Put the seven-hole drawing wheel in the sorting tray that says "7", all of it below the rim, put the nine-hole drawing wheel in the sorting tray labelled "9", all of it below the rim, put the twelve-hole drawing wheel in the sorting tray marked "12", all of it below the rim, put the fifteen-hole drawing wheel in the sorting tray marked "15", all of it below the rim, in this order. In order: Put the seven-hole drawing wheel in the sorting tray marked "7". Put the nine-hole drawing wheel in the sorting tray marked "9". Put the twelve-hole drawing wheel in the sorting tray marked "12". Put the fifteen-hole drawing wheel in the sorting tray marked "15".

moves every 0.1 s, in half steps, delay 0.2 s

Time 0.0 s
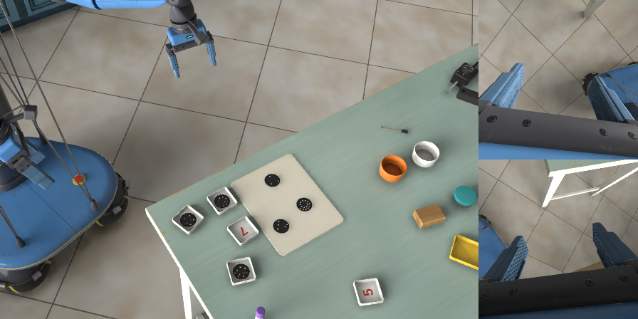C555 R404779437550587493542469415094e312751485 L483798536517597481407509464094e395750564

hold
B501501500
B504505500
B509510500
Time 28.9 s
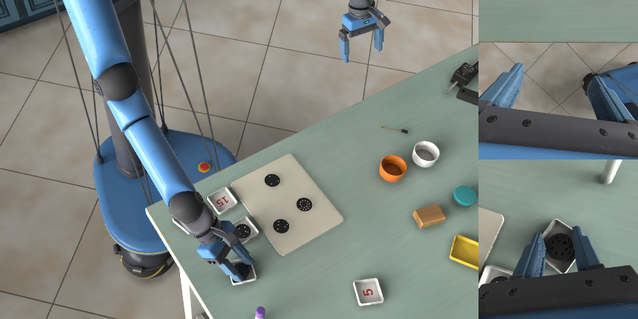C555 R518829401559573466450500413041e443745477 L600798553517597481408509463094e512750581

hold
hold
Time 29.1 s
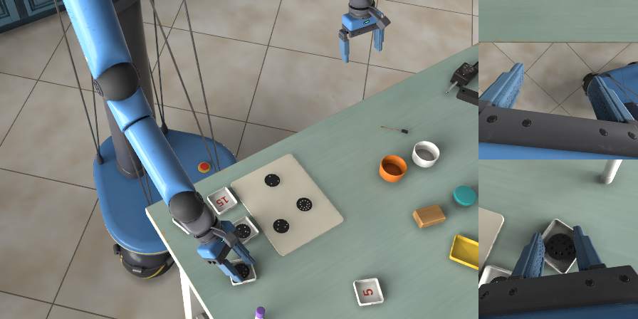C555 R518829400559573466450500413045e443745477 L600798553517597481408509463094e512750581

R500492500500500500504
R503480503
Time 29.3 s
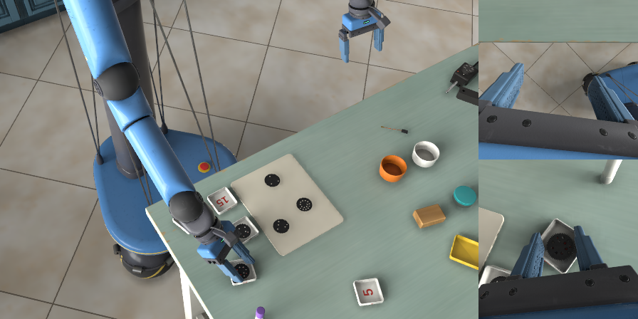C555 R518829401559573466450500413045e443745477 L600798553517597481408509463094e512750581

R514466519500496500500
R530456537500490500500
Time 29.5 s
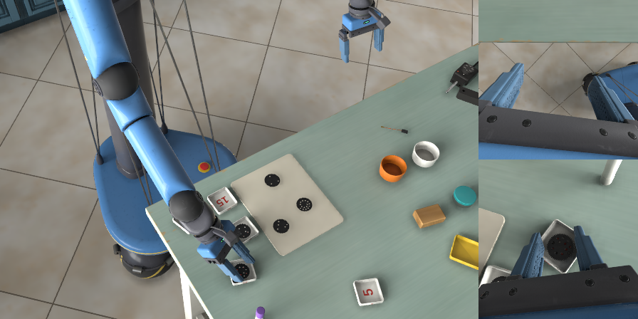C555 R518828401559573466450500413045e443746477 L600798553517597481408509463094e512750581

R547458557500488500500
R562464571500488500500
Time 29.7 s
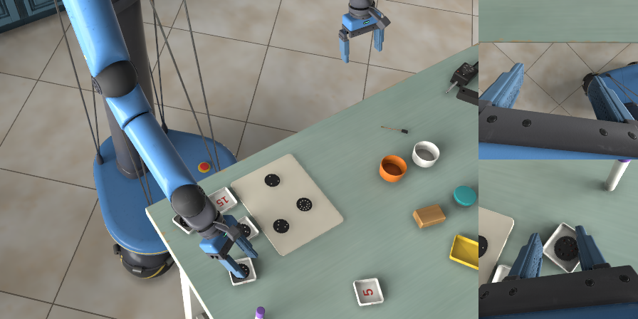C555 R520823403560573467452500412049e442747480 L600798553517597481408509463094e512750581

R568474577500486500500
R569486581500486500500
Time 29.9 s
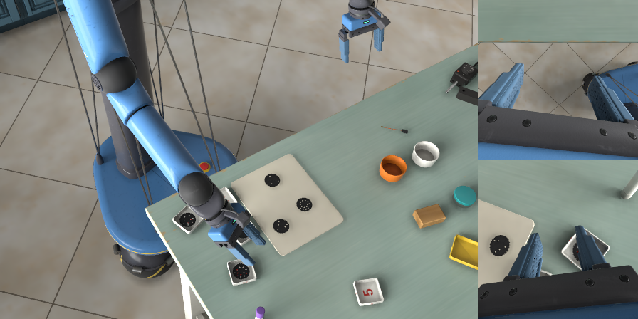C555 R528818412561573470457500410049e441748485 L600798554517597481408509463094e512750581

R569496581500486500500
R569502579501486497500
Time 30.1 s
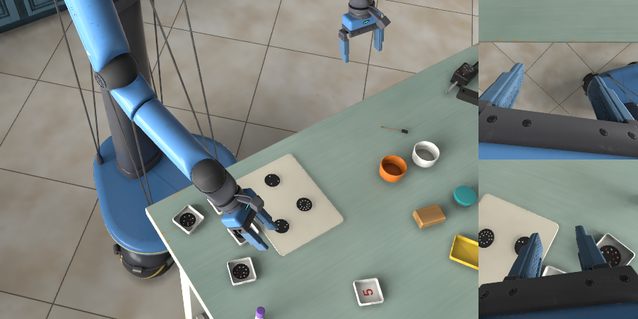C555 R534816419562574473461499408049e442748487 L600798554517597481408509463094e512750581

R569510579501486497500
R566518578500486500500
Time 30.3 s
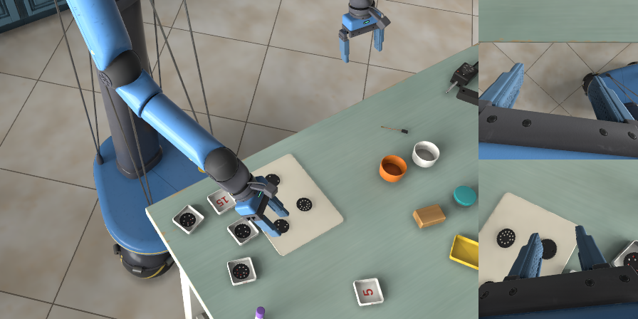C555 R541816428563573476465499406049e443748488 L600798553517597481408509463094e512750581

R560526571500488500500
R552532559500488500500
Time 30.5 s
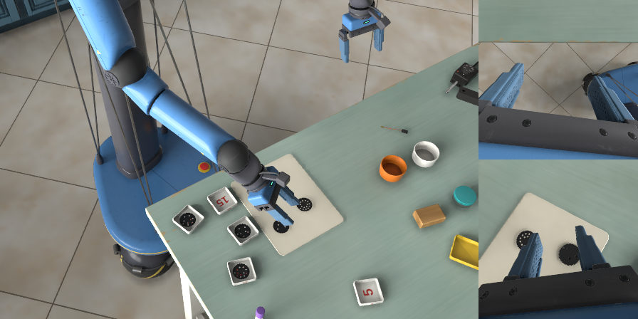C555 R549818437565573480470500405049e446748489 L600798553517597481408509463094e512750581

R536534543500490500500
R521528527502494499500
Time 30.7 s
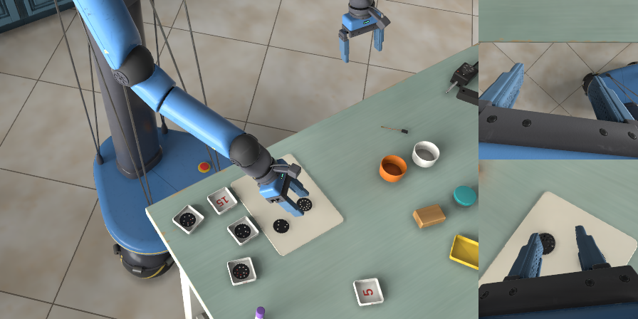C555 R555821444566573482474500403049e451746489 L600798553517597481408509463094e512750581

R508516512
hold
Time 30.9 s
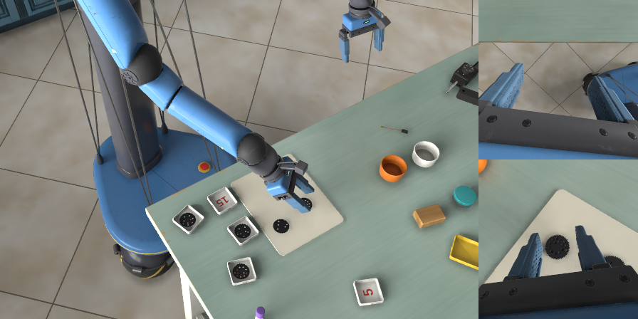C555 R559825448566573484478500403049e456745488 L600798554517597481408509463094e512750581

hold
hold
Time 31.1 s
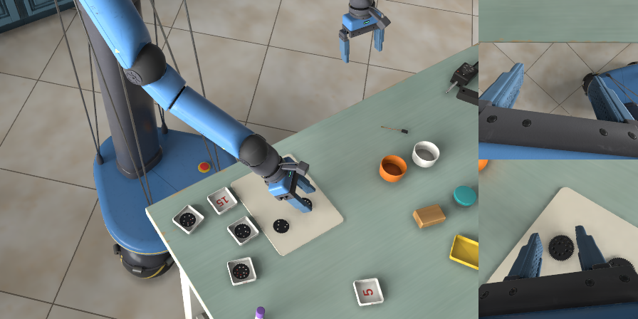C555 R560826449566573485478500402049e458744488 L600798553517597481408509463094e512750581

R503510501
R504518499
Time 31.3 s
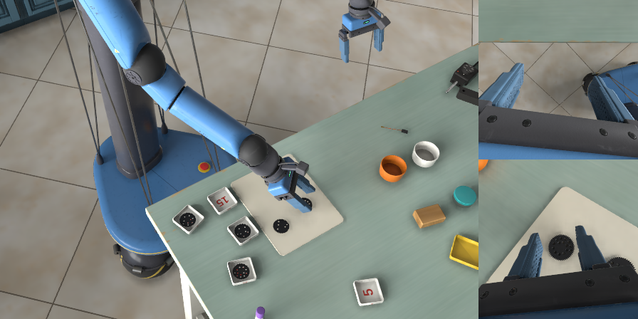C555 R559826449566573485478500402049e458744488 L600798553517597481408509463094e512750581

R504516499
R500512500
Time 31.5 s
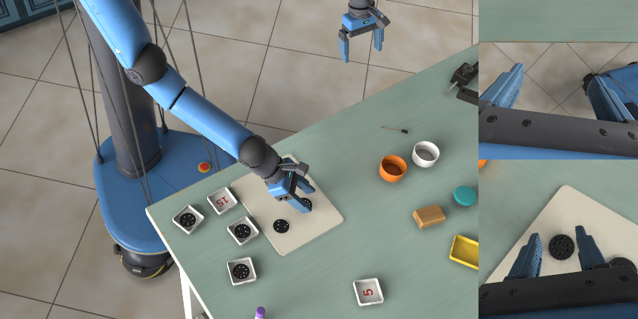C555 R560828449566573485478500402049e460743487 L600798554517597481408509463094e512750581

R498506501
R501502502
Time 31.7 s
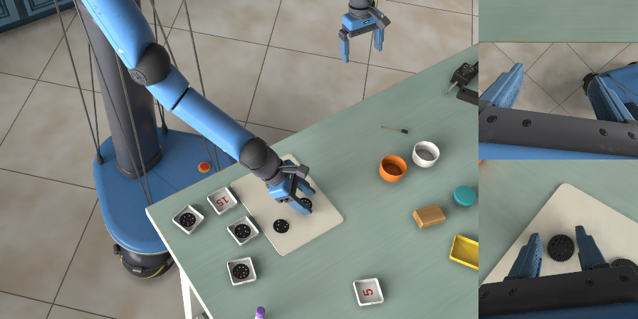C555 R560829449566573485478500402049e461742487 L600798553517597481408509463094e512750581

hold
R500498500
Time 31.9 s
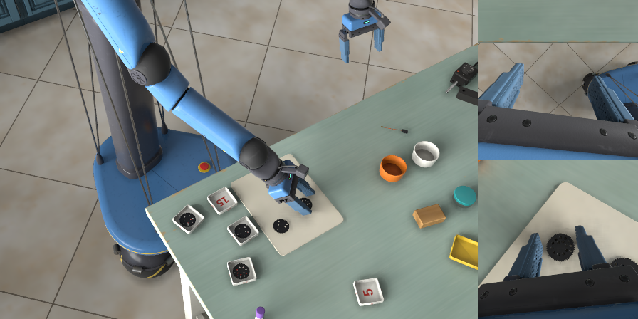C555 R560829449566573485478500402049e461742487 L600798553517597481408509463094e512750581

hold
hold
R497502499
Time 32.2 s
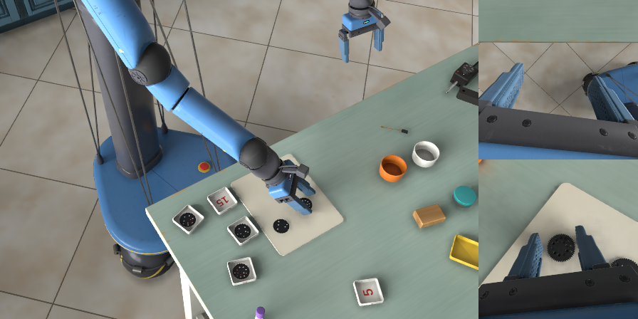C555 R560829449566573485478500402049e461742486 L600798553517597481408509463094e512750581

hold
hold
R500502500
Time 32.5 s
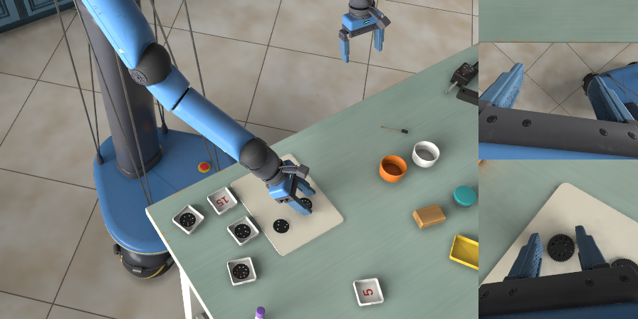C555 R560830449567573485478500402049e461742486 L600798554517597481408509463094e512750581

hold
hold
R500502500500500500497
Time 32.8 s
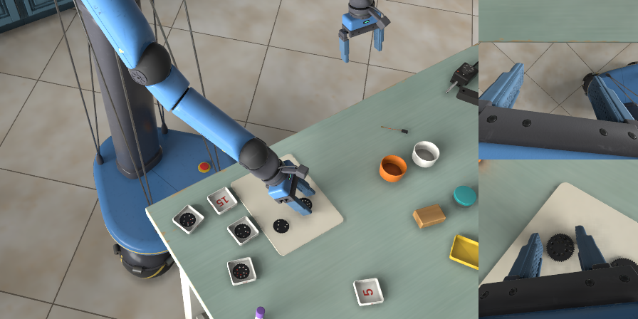C555 R560830449567573485478500402049e461742486 L600798554517597481408509463094e512750581

hold
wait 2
R500502500500500500497
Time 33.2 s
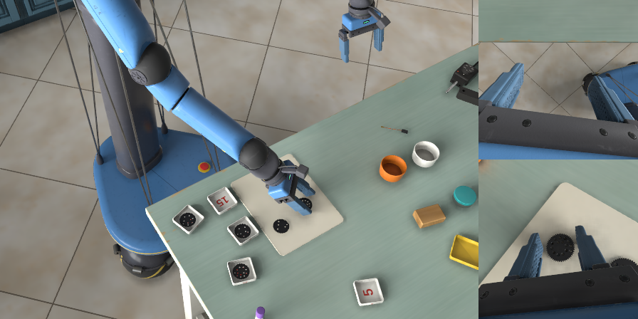C555 R560830449567573485478500402049e461742486 L600798554517597481408509463094e512750581

hold
R500502500500500500497
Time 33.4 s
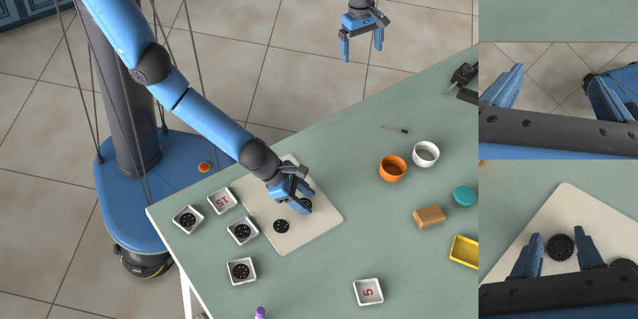C555 R560830449567573485478500402046e461742486 L600798554517597481408509463094e512750581

hold
R500502500500500500497
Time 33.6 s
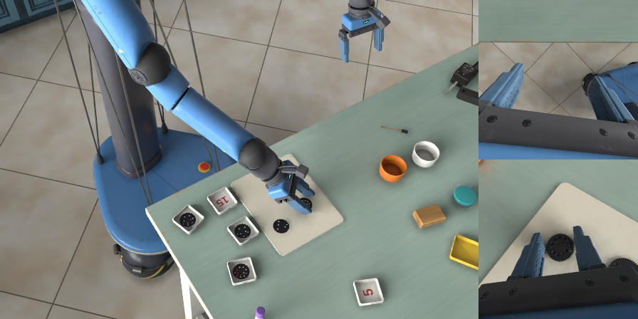C555 R560830449567573485478500402043e461742486 L600798554517597481408509463094e512750581

hold
hold
hold
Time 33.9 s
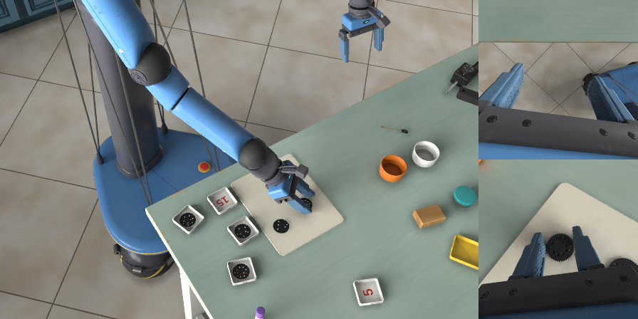C555 R560830449567573485478500402041e461742486 L600798554517597481408509463094e512750581

R500490500500498500496
R498476501
R484462501
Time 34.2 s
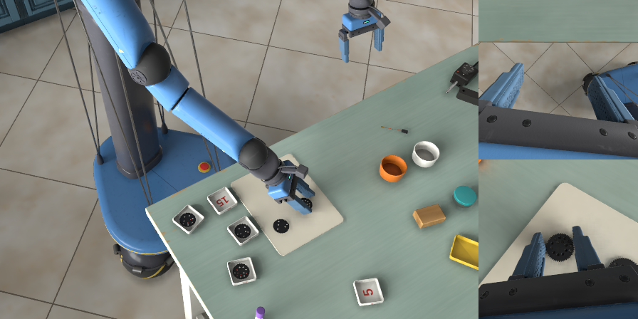C555 R560829449567573485478500402041e461742486 L600798554517597481408509463094e512750581

R461456502501500502500
R438458503
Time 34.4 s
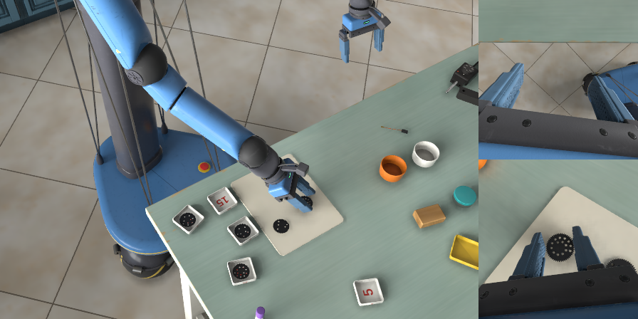C555 R558825449567573486479500402041e455745489 L600798553517597481408509463094e512750581

R421462504
R413474502501500502500
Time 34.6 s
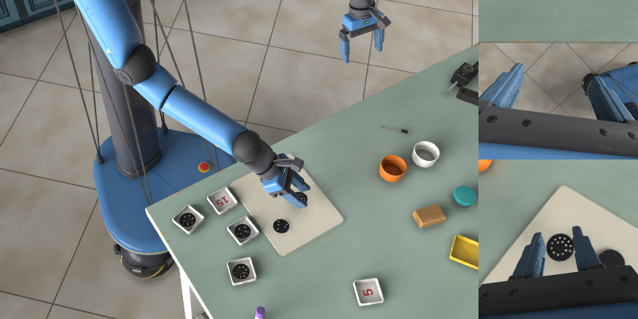C555 R554821449566574486479500402041e452746490 L600798553517597481408509463094e512750581

R408486501
R409496503501498502500
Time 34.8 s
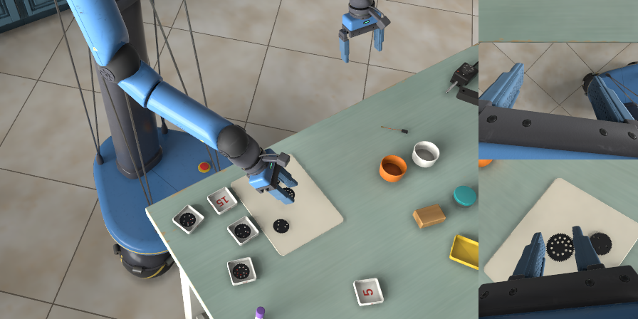C555 R545817449566574486479500402041e442749494 L600798554517597481408509463094e512750581

R409504503
R409512503501500502500
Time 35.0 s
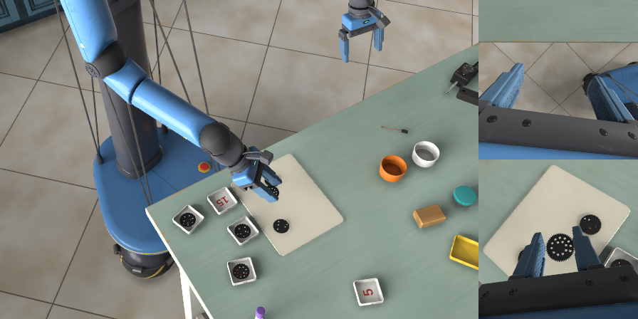C555 R535816450565574486479500402041e433751498 L600798553517597481408509463094e512750581

R411520503501500502500
R421528502
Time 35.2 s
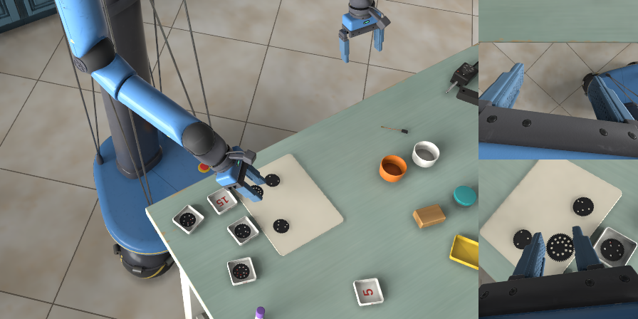C555 R524817450565575487480500402041e426752503 L600798553517597481408509463094e512750581

R434532502501500502500
R454534502
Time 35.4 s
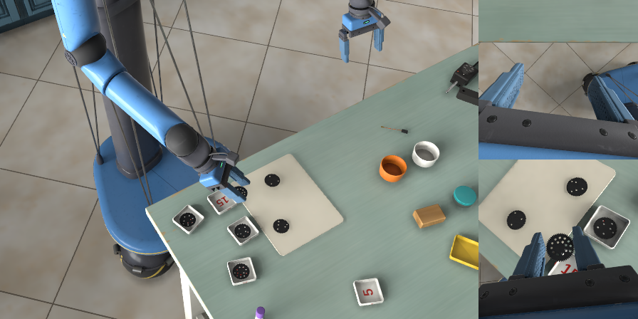C555 R515819450565575487480500402041e420751507 L600798553517597481408509463094e512750581

R473530500
R487518500
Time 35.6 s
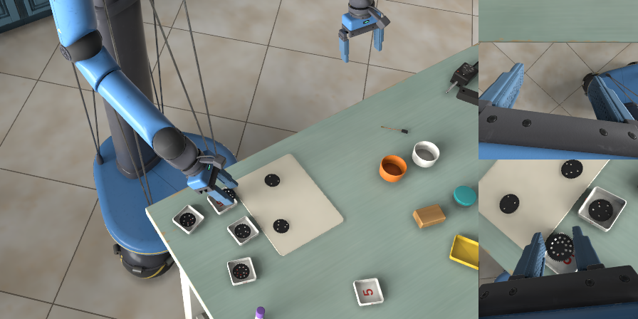C555 R508823451564576487480501402041e418751510 L600798554517597481408509463094e512750581

hold
hold
